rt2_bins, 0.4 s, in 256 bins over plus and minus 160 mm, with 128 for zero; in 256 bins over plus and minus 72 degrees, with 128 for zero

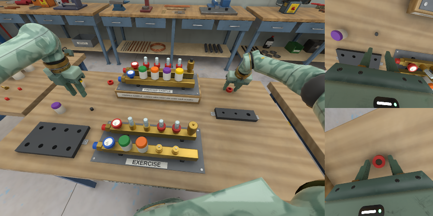R 583 -542 898, 22 -9 -97, -42 -91 -1, 51. L 594 235 1024, 1 1 -100, -40 -92 -1, 37. Base. Head -14 50. Camera 137 -19 1382, 62 -15 -77, -24 -97 0

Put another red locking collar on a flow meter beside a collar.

0 128 128 128 128 128 128 199 128 128 128 128 128 128 170 128 128 128 128 128
